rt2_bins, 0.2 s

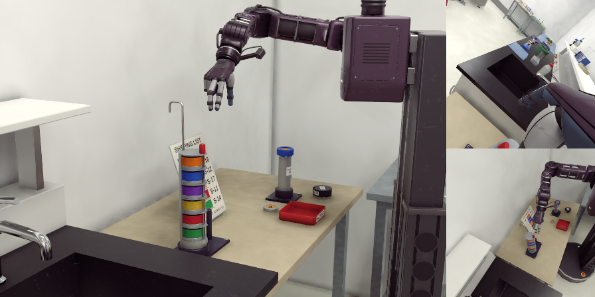R 433 162 419, 2 5 -100, 30 95 5, 81, tips 13 -10 103, 20 86 105, 5 90 105, -8 33 55, -18 33 50. Base. Camera 229 1638 678, 13 -96 -24, -99 -14 0

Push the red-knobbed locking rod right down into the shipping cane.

1 128 128 128 128 128 128 0 128 128 128 128 128 128 128 128 128 128 128 128 128 128 128 128 128 128
